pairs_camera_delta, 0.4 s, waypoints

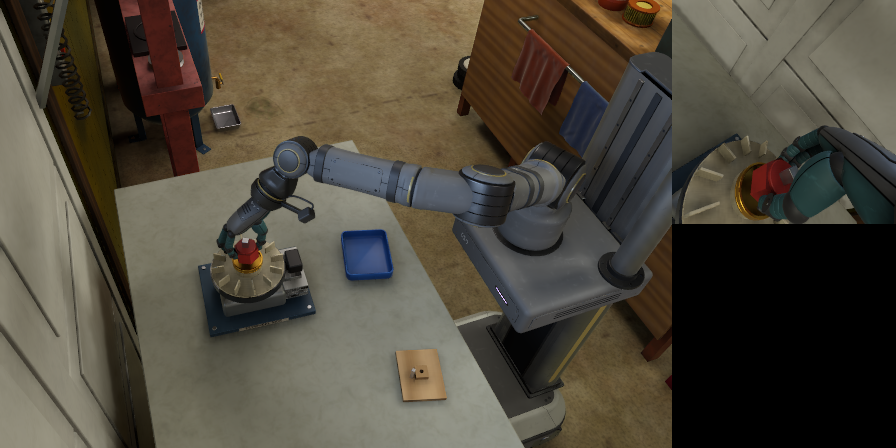R -168 47 1097, -5 65 76, -92 27 -29, 33, tips 13 16 104, 18 61 105, 3 62 105. Base. Camera 1011, 4 -65 -76

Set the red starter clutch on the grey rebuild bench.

position x=+11 y=-20 z=-1 rotation rx=-0.1 ry=+1.2 rz=+1.4 grip=-15 thumb thumb_x=+2 thumb_y=+26 thumb_z=-8 index index_x=-1 index_y=-18 index_z=-5 middle middle_x=+0 middle_y=-11 middle_z=-3 | base forward=+0 left=+0 turn_left=+0.0
